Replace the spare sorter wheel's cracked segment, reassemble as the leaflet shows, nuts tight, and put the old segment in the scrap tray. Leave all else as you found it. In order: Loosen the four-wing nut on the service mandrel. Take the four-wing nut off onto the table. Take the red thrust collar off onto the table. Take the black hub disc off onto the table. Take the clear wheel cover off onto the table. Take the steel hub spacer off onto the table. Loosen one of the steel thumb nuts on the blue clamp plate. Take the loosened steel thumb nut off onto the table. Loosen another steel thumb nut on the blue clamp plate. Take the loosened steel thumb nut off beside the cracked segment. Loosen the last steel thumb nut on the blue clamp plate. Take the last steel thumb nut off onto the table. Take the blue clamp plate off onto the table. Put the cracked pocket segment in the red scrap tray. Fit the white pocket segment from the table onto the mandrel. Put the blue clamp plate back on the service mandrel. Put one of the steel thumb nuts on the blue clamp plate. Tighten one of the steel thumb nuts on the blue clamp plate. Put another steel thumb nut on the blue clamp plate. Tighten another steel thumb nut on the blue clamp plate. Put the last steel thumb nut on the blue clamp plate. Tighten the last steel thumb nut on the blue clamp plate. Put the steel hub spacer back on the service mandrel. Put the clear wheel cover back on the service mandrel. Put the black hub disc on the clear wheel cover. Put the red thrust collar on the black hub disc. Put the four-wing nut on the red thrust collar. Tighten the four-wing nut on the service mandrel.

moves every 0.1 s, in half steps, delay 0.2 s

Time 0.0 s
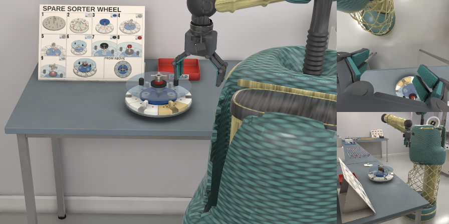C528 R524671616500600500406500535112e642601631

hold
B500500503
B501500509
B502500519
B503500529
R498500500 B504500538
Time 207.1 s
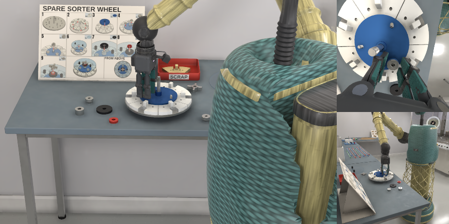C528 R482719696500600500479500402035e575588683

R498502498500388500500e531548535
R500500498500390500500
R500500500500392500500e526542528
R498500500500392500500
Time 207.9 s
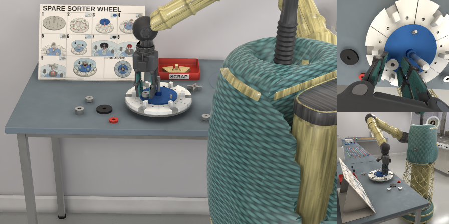C528 R482720696500600500599500488035e587606697

R500500498498396500500e515532515
R500500498498396500500
R500500498500396500500e513530513
R498500500500406500500
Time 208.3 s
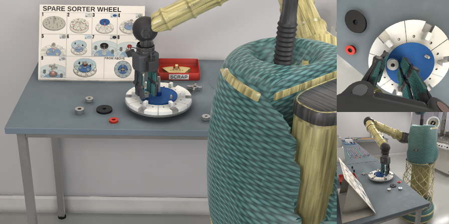C528 R482719696500600500578500562035e591613701

R500500500500424500500
R500500500500450500465
R500498498500478500500
hold
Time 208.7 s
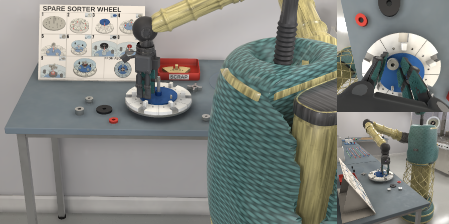C528 R482720696500600500521500598035e593618703

hold
R500500498500514500500e502506502
R500500498500538500500
R500500498500564500500
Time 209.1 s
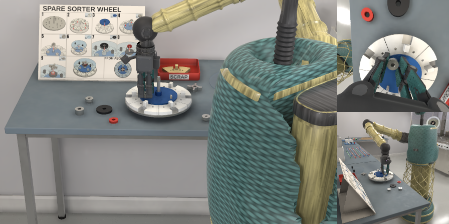C528 R482720696500600500512500599026e593618703

R500500498500586500500e493478491
R500500498500600500500
R500500498500604500500e489474489
R500500498502604500500
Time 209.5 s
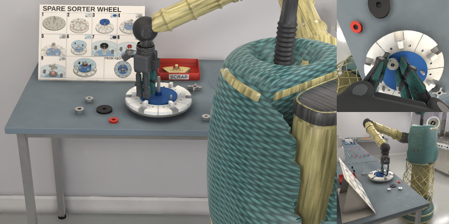C528 R482720696500600500552500585026e592616702

R500500498502606500500e487470485
R500500498502606500500
R500500500500608500500e481466482
R500500500500608500500
